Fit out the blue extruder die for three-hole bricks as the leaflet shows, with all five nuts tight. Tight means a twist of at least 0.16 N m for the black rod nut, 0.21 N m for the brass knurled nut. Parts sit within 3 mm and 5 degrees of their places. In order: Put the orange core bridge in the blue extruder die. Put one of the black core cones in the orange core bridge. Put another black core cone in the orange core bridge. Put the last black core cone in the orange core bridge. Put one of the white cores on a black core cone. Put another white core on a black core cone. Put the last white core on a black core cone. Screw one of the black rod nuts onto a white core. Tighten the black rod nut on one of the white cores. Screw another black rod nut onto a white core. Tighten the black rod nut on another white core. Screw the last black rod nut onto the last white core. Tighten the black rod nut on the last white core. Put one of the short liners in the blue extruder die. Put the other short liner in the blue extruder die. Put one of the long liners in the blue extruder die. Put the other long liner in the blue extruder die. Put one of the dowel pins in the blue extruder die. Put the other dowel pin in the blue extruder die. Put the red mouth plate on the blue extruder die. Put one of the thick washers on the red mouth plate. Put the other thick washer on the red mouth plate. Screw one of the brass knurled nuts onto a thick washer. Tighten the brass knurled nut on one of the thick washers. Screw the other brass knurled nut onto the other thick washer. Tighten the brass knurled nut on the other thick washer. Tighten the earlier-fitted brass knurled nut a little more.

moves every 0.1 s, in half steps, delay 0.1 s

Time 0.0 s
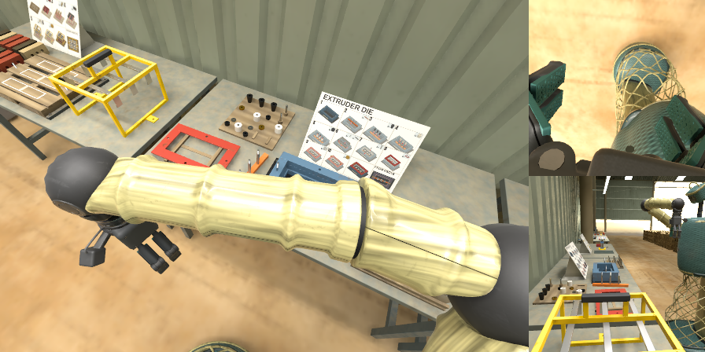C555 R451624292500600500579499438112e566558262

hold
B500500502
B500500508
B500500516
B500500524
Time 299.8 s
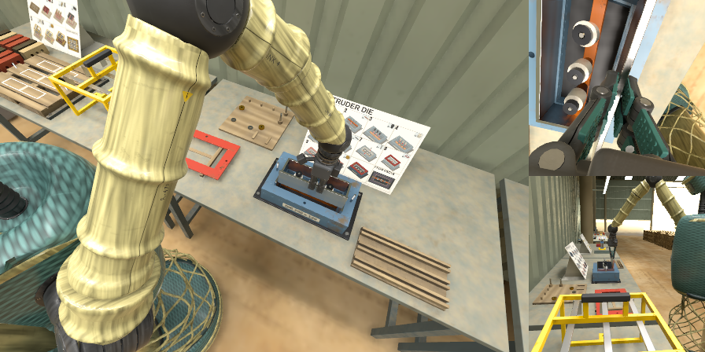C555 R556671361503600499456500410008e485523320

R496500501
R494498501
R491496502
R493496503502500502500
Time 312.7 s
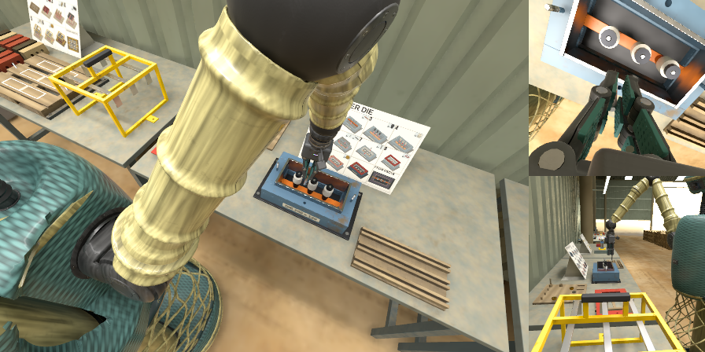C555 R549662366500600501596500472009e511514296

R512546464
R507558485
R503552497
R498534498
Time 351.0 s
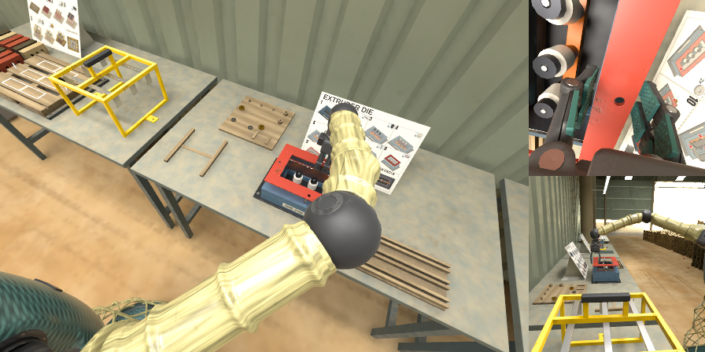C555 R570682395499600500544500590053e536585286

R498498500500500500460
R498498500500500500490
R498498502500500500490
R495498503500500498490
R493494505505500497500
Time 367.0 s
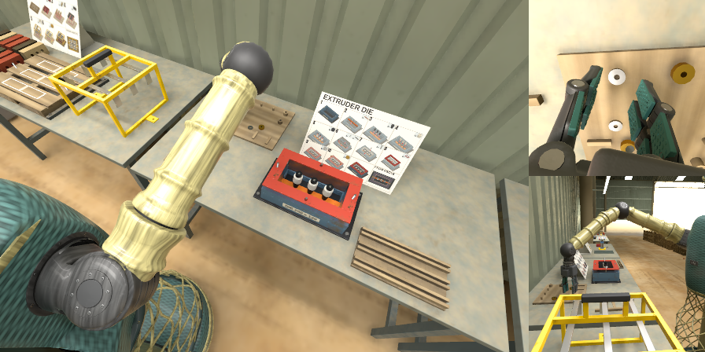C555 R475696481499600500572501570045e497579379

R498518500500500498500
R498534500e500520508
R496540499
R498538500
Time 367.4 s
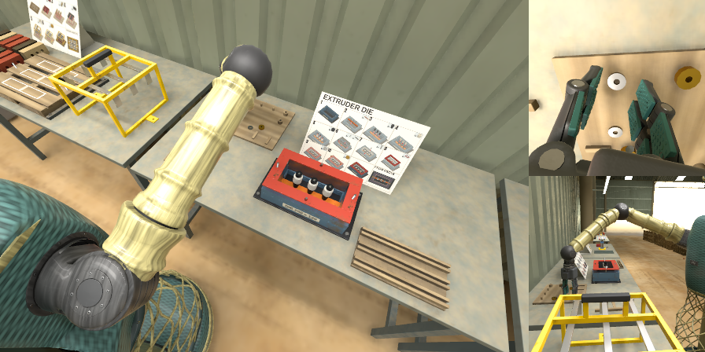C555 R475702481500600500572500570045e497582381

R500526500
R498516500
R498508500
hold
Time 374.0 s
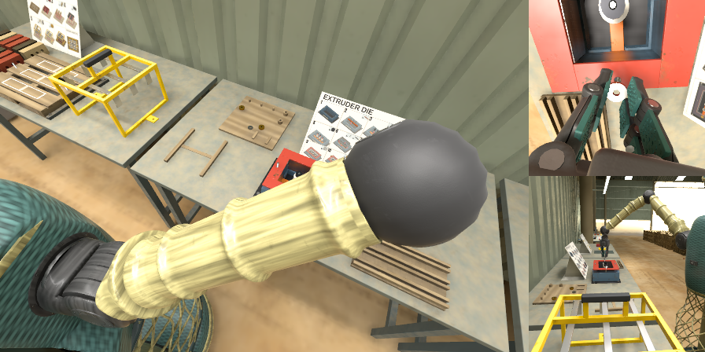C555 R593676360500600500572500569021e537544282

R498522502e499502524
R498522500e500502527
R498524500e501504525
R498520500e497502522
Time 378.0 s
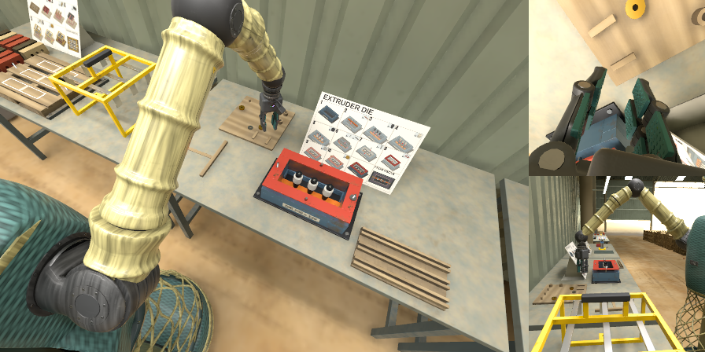C555 R513684449500600500597500525036e479546366

R436542572502512500500
R436540568502512500500
R447534558500510500500
R458526546500508500500
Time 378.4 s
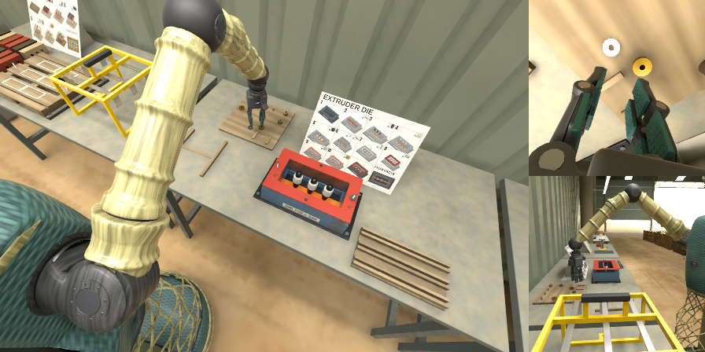C555 R500692464500600499599500516036e470556378

R471518533
R482510519502504500500
R492502509
hold
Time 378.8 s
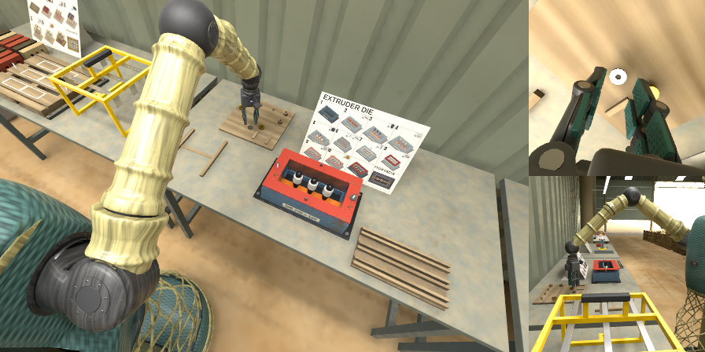C555 R496695469500600500599500513036e467560381

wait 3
R500500500
R502500498
R505502497
Re493500503
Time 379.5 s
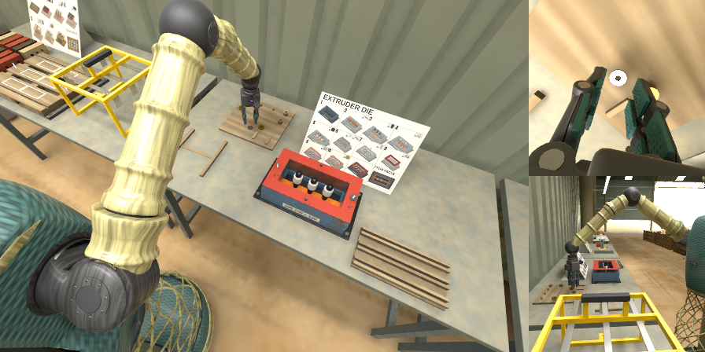C555 R496695469500600500599500513036e467560381

hold
hold
hold
R500508500
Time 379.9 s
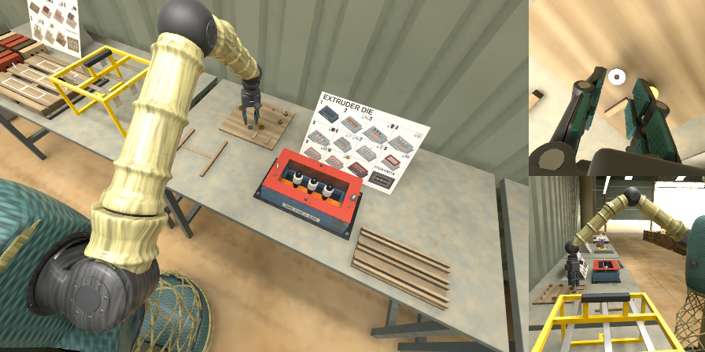C555 R496695469500600500599500513036e466560382

R498520502
R498534502500498498500
R498544502
R498540500500500500500
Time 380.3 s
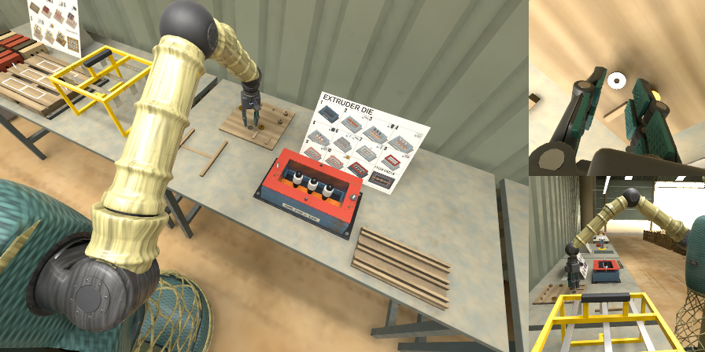C555 R496701469501600500599499514036e466564384

R500528500
R500516498
R498506500
R498500500
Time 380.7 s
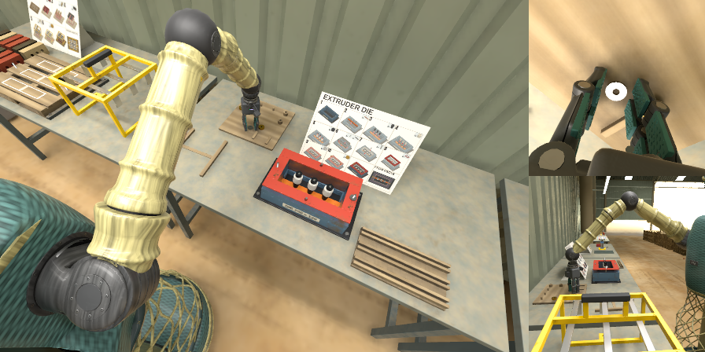C555 R496706469500600500599500514036e467567385

R500500500500500500465
hold
hold
hold
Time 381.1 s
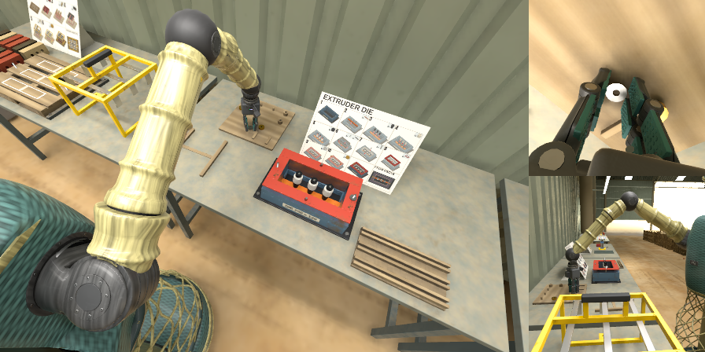C555 R496707469500600500599500514021e467567385

hold
hold
R498486500
R498468498
R502444490
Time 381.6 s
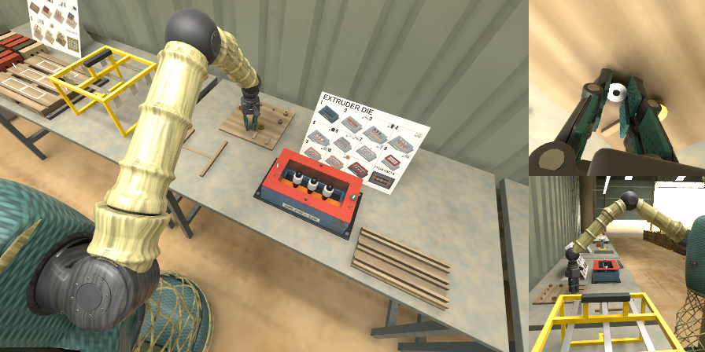C555 R496705469500600500599500514021e467566385

R507428477
R518426453
R527440430
R533454413
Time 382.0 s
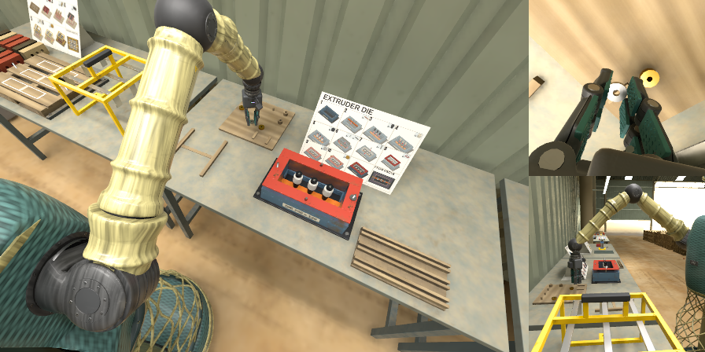C555 R500689459500600501599500514021e468551375

R536466407
R537470404
R537470404
R537470404
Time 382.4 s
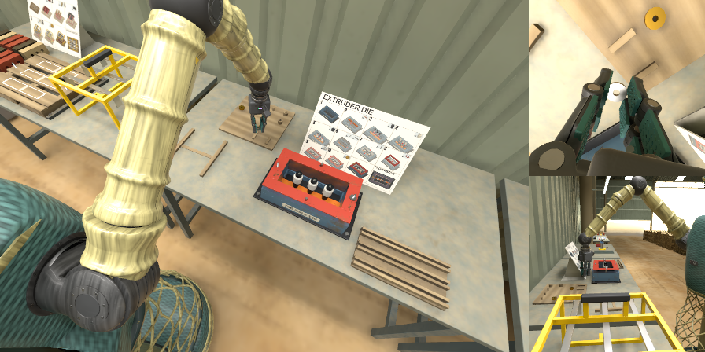C555 R508682439500600501599500514021e474538362

R536470405
R537472404
R537472404
R537472404
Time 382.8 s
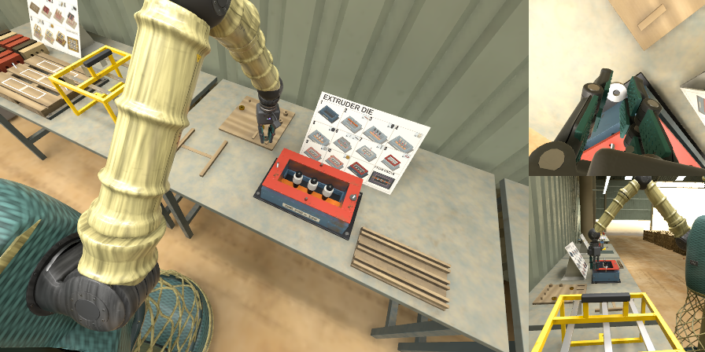C555 R515676418500600501599500514021e479528347

R536474405e513464437
R536480407
R532488417
R524504436
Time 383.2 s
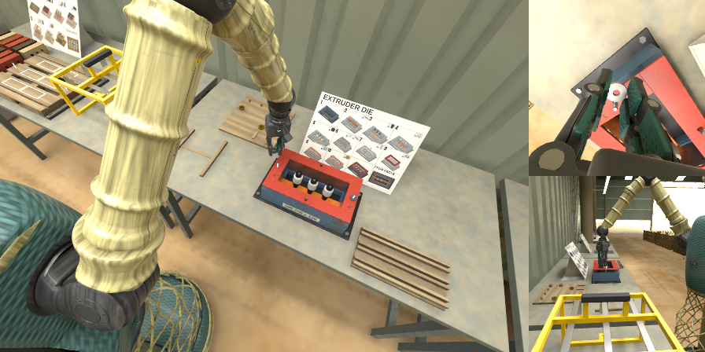C555 R523672399500600501599500514021e483521333

R517516459
R508520479
R502514492
R500506498
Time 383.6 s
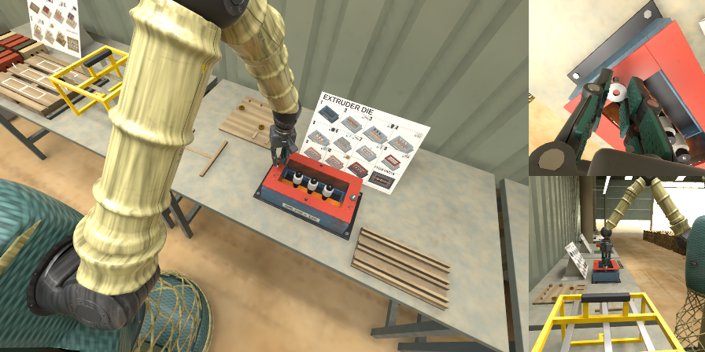C555 R525676393500600500599500514021e486521332

hold
hold
hold
R498508502
R498514502
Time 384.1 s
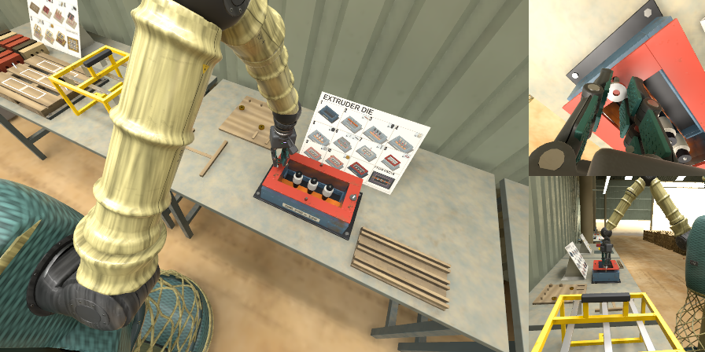C555 R525676393500600500599500514021e486522333

R498520502
R500522500
R500524500
R498522500
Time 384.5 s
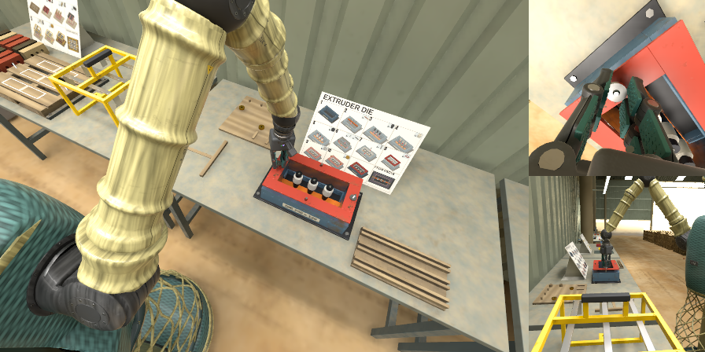C555 R525680393500600500599500514021e488524335

R498518500
R498512500
hold
hold
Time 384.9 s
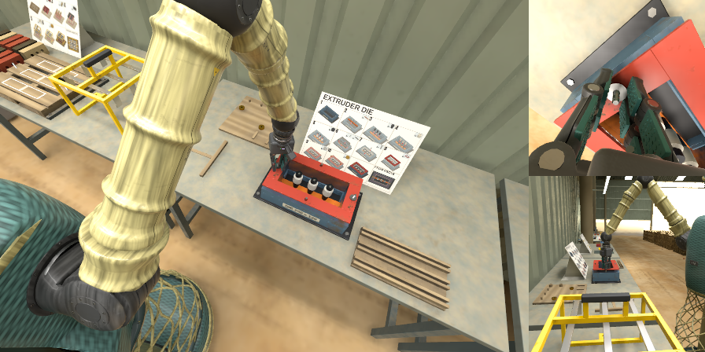C555 R525684393500600500599500514021e489526337

R500502500500500500515
hold
hold
hold
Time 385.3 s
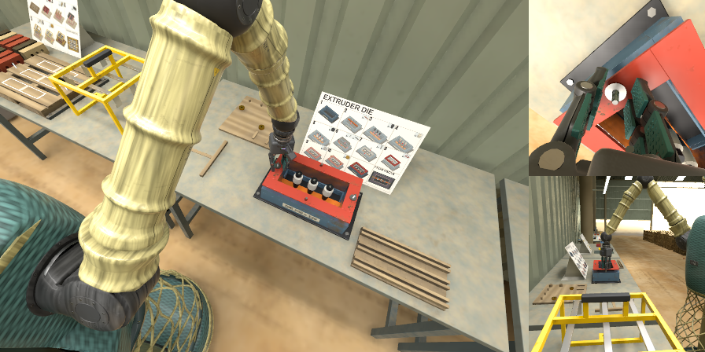C555 R525684393500600500599500514036e489526337

R498494500
R498480500
R499456504500498500500
R496434511500494500500
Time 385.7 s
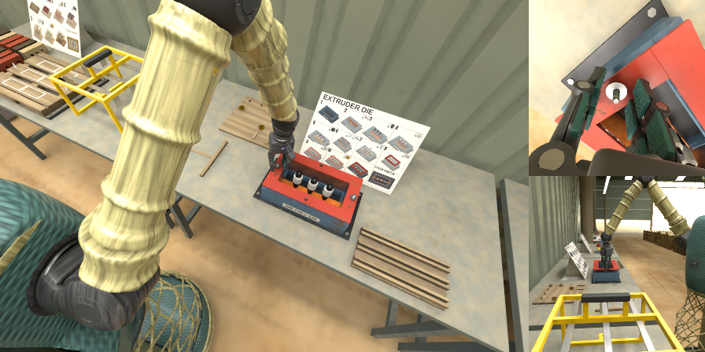C555 R525681393500600500599500514036e488523334

R491440531500484500500
R486466558500470500500
R484500585500460500503
R481524600500452500500
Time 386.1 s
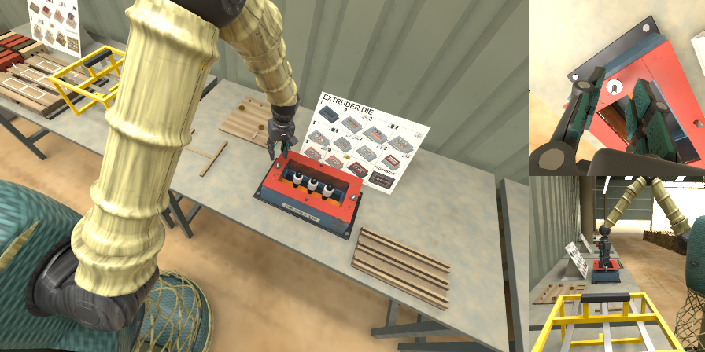C555 R523671402500600500595500530036e487523334

R478534604500448500504
R478534602500448500500
R478536602502448500500
R478538602502448500500
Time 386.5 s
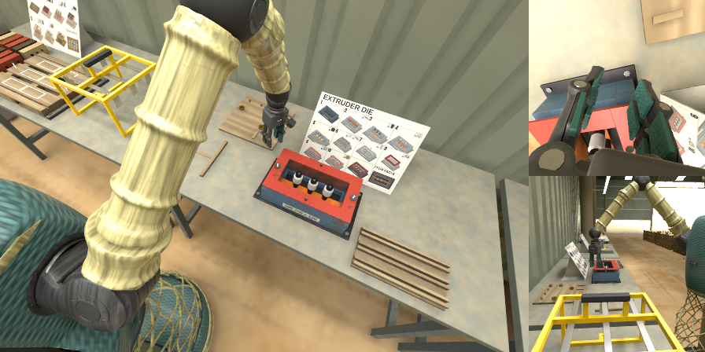C555 R519678424500600499577500563041e493535347

R478540602502448500503
R478540604502448500500
R477538601502448500500e510572561
R477538599502448500500e506574560
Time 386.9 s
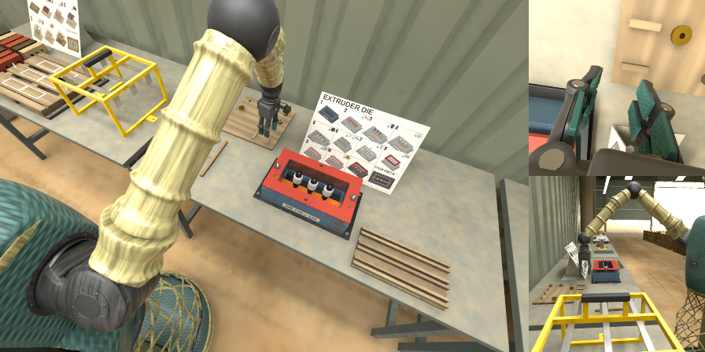C555 R514686446500600499548501588044e497550360

R479534592502454498503e505570554
R484528576502462498500e505560544
R488520555502472500500e504546531
R493514535502480500500
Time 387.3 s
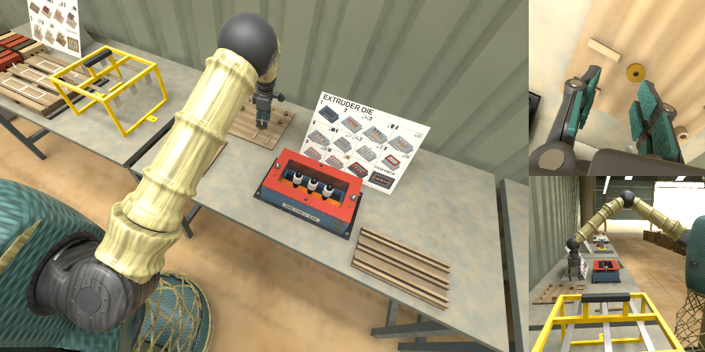C555 R511693464500600499517501598047e498564370

R494508519502490500500
R496502507502496500500
hold
R500498500
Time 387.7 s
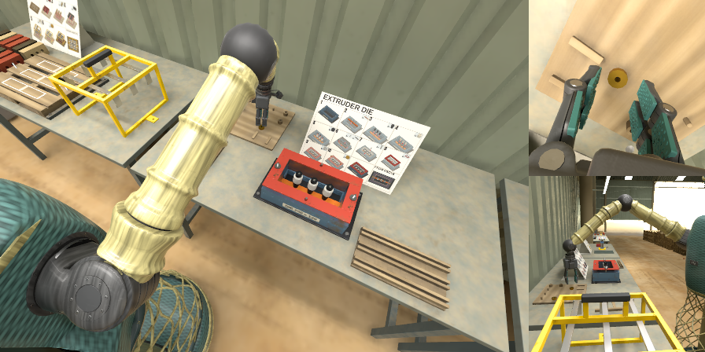C555 R510695468500600500510500599047e498566372

hold
R498504500
R498514500
R498526500
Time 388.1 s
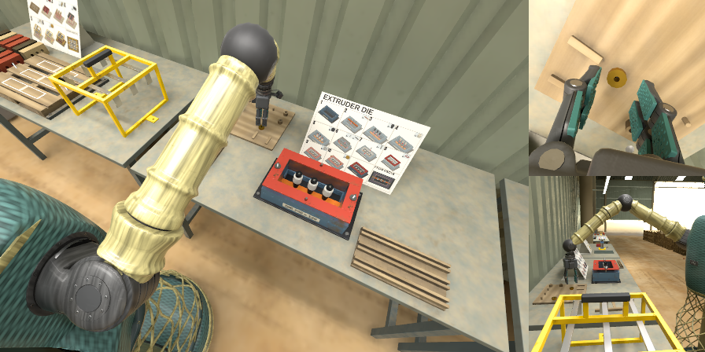C555 R510695468500600500510500599047e498567372

R500538500
R500542500
R500536500
R498522500
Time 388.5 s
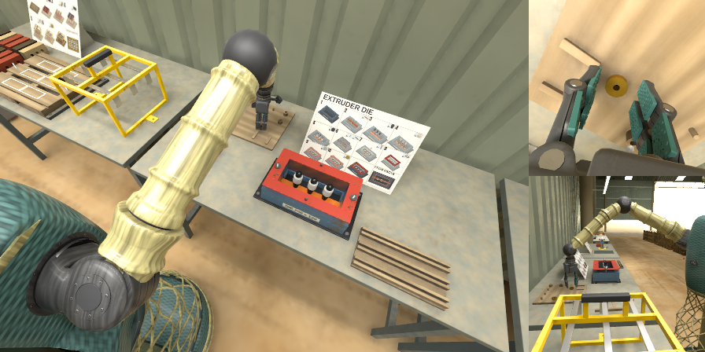C555 R510703468500600500511500599047e498571375

R498512498
R498506498
R498506498500500500460
R498506500500500500460
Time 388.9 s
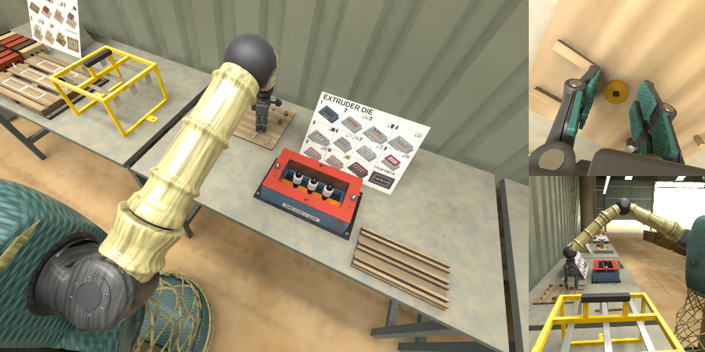C555 R510705468500600500511500599047e498572375

R500506502500500498460
R500506502500500498473
hold
R500506500
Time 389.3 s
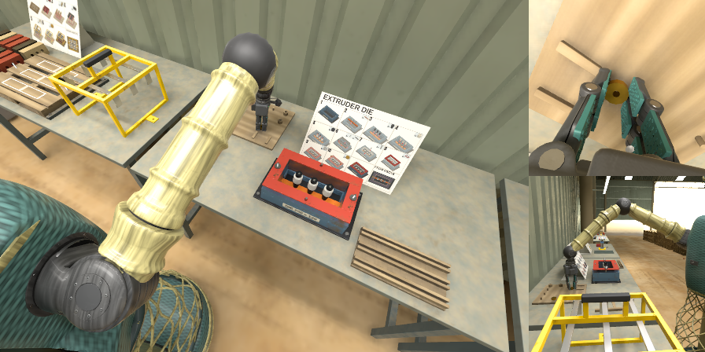C555 R510705468500600500510500599025e498572375

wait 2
R500492500
R500476498
R504446493
R510422482500498500500
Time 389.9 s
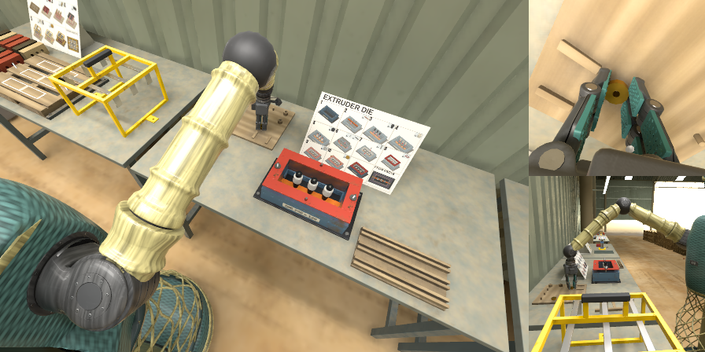C555 R510702468500600500510500599025e498568373

R523418460500496500500
R536430438500492500500
R545444424500490502500
R548454416498490502500
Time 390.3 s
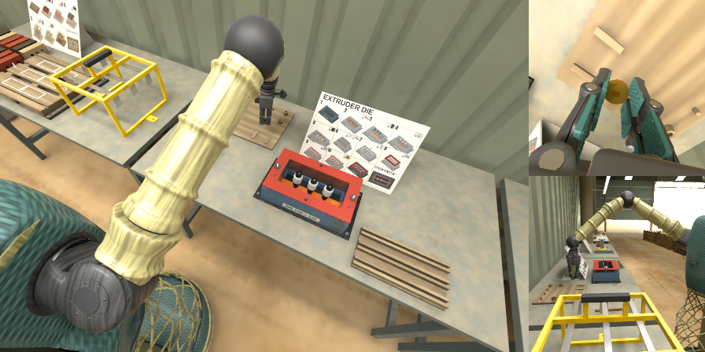C555 R516686458500600501506499600025e504555359

R551458415498490500500
R551460415498490500500
R551466413498490500500
R554472411498490500500
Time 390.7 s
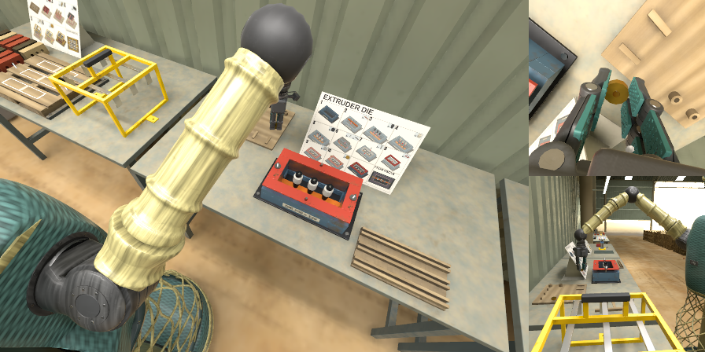C555 R526677440500600501499499600025e513546342

R554484409500490500500
R554496409500490500500
R554510409498488500500
R556518410498488500500
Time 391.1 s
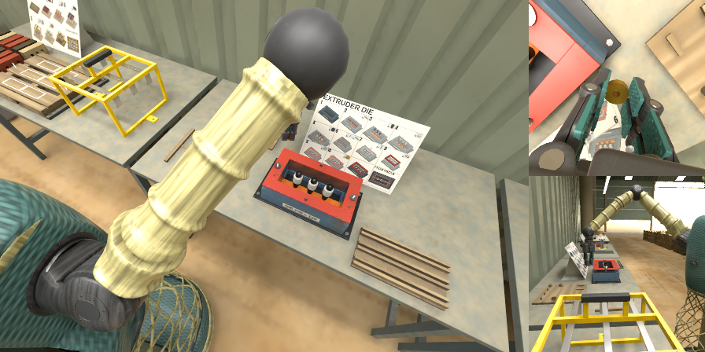C555 R538675420500600501491499600025e522543325

R559516414498488500500
R565508416498488500500
R566498418498488500500
R570492421498488500500
